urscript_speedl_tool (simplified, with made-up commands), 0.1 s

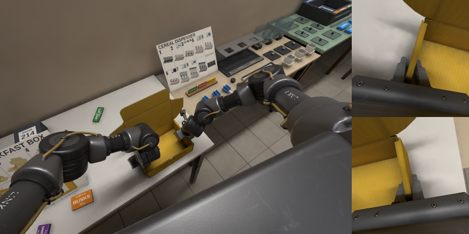R 27 772 441, -23 91 34, 83 0 56, 9. L -179 771 301, -36 90 24, 78 15 61, 20. Base. Camera 801, 0 81 58, 100 0 0

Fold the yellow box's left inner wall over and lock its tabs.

right: speedl(in_tool([0.000, 0.000, 0.000, 0.00, 0.00, 0.00]), a=5)
right: rq_move(240)
left: speedl(in_tool([-0.008, 0.003, 0.016, -0.01, 0.01, 0.03]), a=5)
left: rq_move(215)
set_base([0.000, 0.000, 0.00])
